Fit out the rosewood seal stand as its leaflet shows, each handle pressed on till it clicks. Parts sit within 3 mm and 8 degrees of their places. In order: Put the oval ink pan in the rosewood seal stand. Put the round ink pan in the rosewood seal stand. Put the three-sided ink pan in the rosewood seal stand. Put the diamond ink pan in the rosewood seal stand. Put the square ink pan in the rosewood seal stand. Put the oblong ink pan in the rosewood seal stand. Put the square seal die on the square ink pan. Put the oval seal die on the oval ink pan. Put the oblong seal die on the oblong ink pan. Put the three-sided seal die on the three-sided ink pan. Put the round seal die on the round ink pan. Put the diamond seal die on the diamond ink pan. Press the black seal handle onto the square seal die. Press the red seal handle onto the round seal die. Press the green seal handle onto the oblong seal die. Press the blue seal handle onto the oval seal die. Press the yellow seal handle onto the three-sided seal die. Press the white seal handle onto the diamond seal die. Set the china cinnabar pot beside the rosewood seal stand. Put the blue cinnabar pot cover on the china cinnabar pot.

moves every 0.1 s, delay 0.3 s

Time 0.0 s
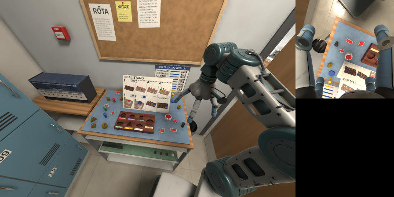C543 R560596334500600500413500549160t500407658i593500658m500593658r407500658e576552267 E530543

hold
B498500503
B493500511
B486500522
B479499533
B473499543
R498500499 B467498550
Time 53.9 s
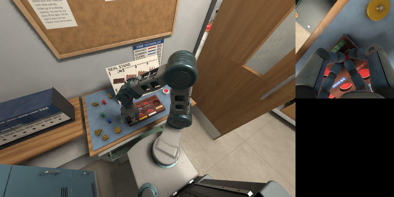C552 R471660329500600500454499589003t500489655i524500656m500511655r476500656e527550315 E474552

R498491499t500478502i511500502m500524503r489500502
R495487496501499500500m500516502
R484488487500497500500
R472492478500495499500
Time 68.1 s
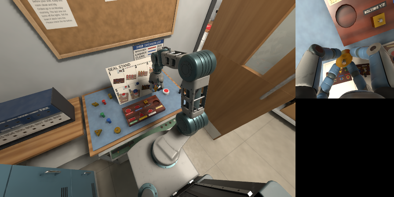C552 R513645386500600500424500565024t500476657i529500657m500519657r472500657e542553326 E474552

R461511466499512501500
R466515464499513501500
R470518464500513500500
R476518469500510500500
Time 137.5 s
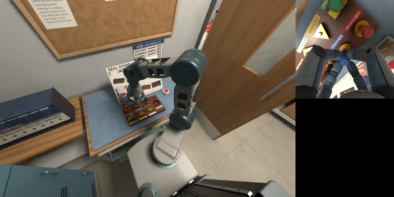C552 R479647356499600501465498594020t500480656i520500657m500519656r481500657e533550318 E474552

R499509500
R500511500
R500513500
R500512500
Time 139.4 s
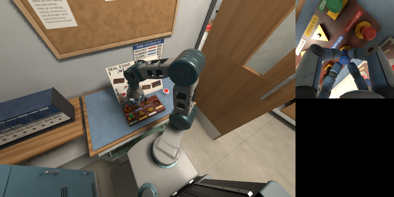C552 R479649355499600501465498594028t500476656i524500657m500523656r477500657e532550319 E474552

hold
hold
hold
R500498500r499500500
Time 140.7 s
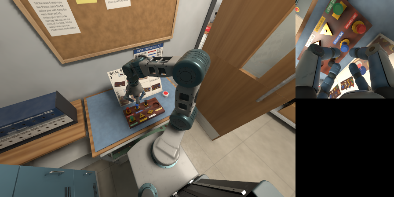C552 R479641355499600502465498594034t500474657i527500657m500527657r473500657e535550317 E474552

hold
hold
hold
B499500503
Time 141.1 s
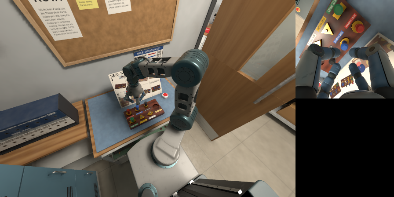C552 R479644356500600501465498594034t500474657i527500657m500527657r473500657e534550318 E474552

B497500510
B495500520
B492500530
B490500540
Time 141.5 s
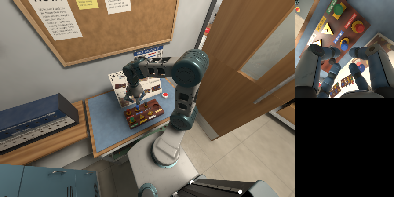C552 R479643355499600501465498594034t500474657i527500657m500527657r473500657e534550317 E474552

B487499548
R499500499 B485499556
B483499561
B482499566
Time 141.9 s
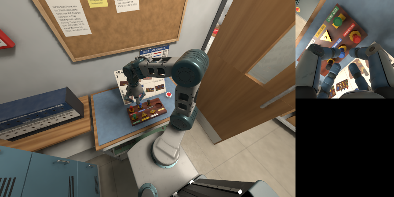C552 R479643355499600501465498594034t500474657i527500657m500527657r473500657e534550317 E474552

B481499571
B480498576
B479498578
B478498578
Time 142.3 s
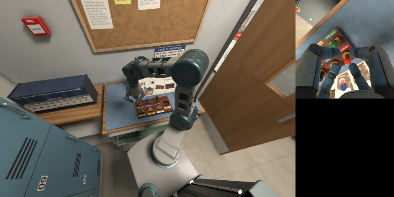C552 R479643355499600501465498594034t500474657i527500657m500527657r473500657e534550317 E474552

B478498577
R500499500 B479498576
B480498572
B482499568
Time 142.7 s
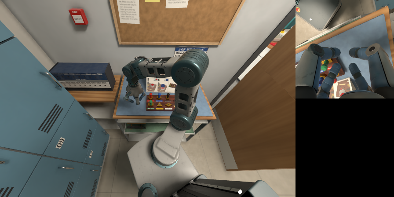C552 R479643355499600501465498594034t500474657i527500657m500527657r473500657e534550317 E474552

B483499563
B484499558
B486499551
B488499543
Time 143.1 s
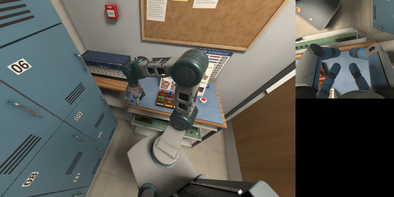C552 R479643355499600502465498594034t500474657i527500657m500527657r473500657e534550318 E474552

R501501501 B491499534
B493499525
B496499515
R501500501 B498499505
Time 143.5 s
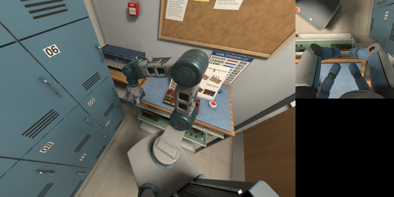C552 R479643355499600502465498594034t500474657i527500657m500527657r473500657e534550317 E474552

B496500494
B489500482
B480500468
B472501455
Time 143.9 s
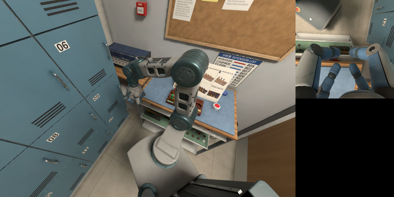C552 R479643356499600502465498594034t500474657i527500657m500527657r473500657e534550317 E474552

R501499499 B466501443
B461502435
R501499500 B457503428
B454503424
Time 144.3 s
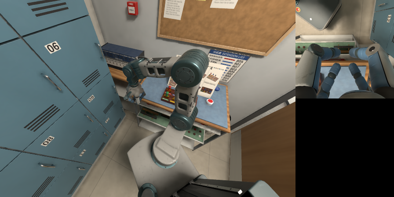C552 R479644356500600501465499594034t500474657i527500657m500527657r473500657e535550317 E474552

B453504424
B453504424
B455504428
B458503435
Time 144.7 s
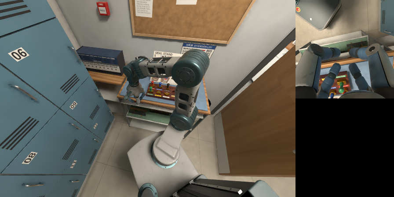C552 R479643356499600501465499594034t500474657i527500657m500527657r473500657e535550317 E474552

B462503443
B468502453
R499501500 B476502464
R498501500 B484501476
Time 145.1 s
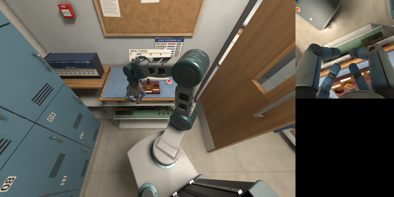C552 R479643356499600501465498594034t500474657i527500657m500527657r473500657e535550317 E474552

B492501489
R499500500 B501501497
B511501494
B522501487
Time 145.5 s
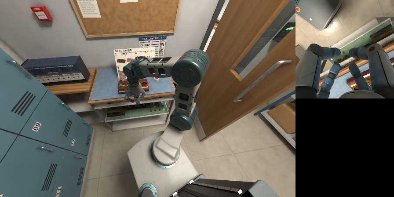C552 R479643356499600502465498594034t500474657i527500657m500527657r473500657e534550318 E474552

B533500479
B543500472
B551499468
B557499465
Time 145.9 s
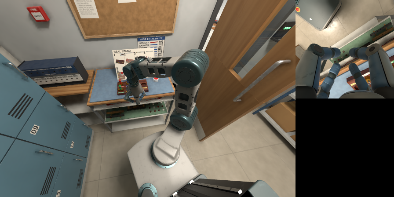C552 R479643356499600502465498594034t500474657i527500657m500527657r473500657e534550318 E474552

B561498462
B563498461
B564498461
B563498463
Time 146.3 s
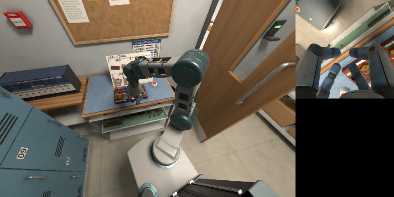C552 R479643356499600502465498594034t500474657i527500657m500527657r473500657e535550318 E474552

B559497464
B554498468
B547498474
B539499479
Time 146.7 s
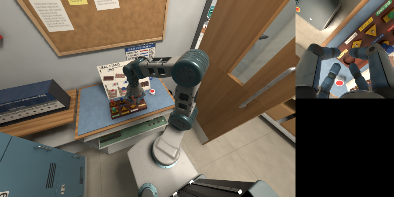C552 R479643356499600501465498594034t500474657i527500657m500527657r473500657e535550317 E474552

B529499484
B518499491
B507499497
hold
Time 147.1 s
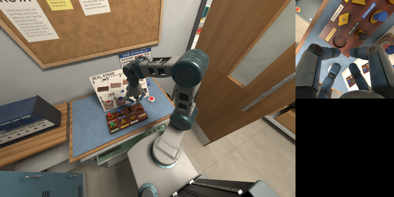C552 R479643355499600501465499594034t500474657i527500657m500527657r473500657e535550317 E474552

hold
hold
hold
hold
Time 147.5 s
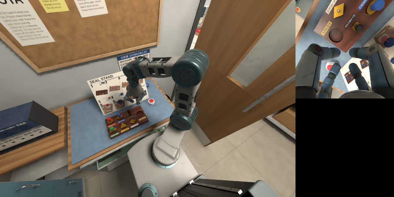C552 R479643356499600501465498594034t500474657i527500657m500527657r473500657e534550318 E474552

R500496511500491500500t500498500i502500500m500502500r498500500 B500500500
R501492523501482499500
R503494535501476499500t500498500
R506497543502473498500
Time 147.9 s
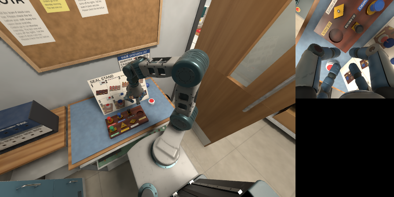C552 R479643356499600501465498594034t500474657i527500657m500527657r473500657e535550317 E474552

R510498548502471498500
R513496548502471499500
R517494547502471499500
R521492547503471499500
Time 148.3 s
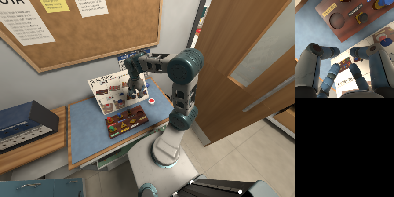C552 R481641369500600503436498577038t500472657i528500657m500529657r471500657e531551323 E474552

R524489547503471498500
R526487546502471498500
R527487545502470499500
R528488546502471499500
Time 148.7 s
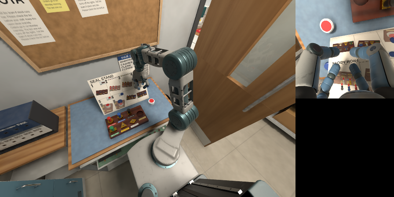C552 R487639390500600505410498543038t500471657i529500657m500529657r471500657e529554331 E474552

R528488547503471498500
R527490548503471498500
R523496549503471498500
R518504550502471499500
